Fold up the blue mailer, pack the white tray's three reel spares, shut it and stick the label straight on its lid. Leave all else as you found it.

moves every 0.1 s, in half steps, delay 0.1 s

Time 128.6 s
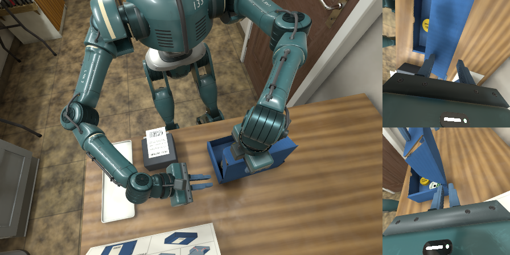C564 R507652277584551518521500402008e407624320 L527633288500600500532500405054e557587356

R530550462500492502500
R546558487497492504500 L500506498
R556560504497492504500 L497508504e508496503
R558554517497492504500 L495510509e513496506
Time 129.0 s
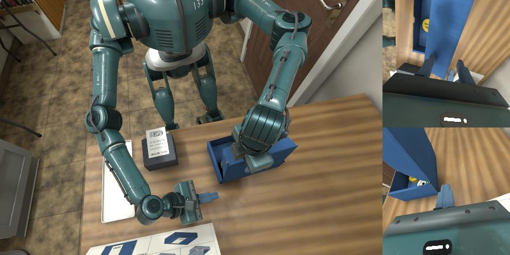C564 R513662269582552524528500404000e427625318 L527633288500600501532500405054e557587356

R556546530499492504500 L492514515e517498507
R549536538499492504500 L489518521e521502507
R530522541500492502500 L486526528
R513510538500494502500 L483534534
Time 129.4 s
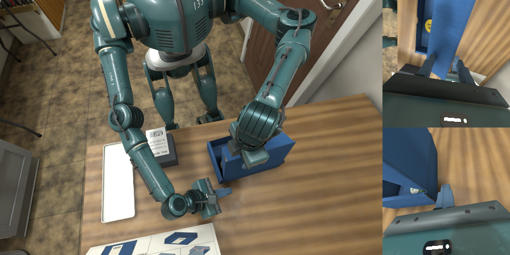C564 R525672275579554529534500406000e442627321 L525635292500600500532500405054e561586358

R501502522 L481542534
L481550532498500500500
L484552528488500496500
R500502500 L488552525477500493500
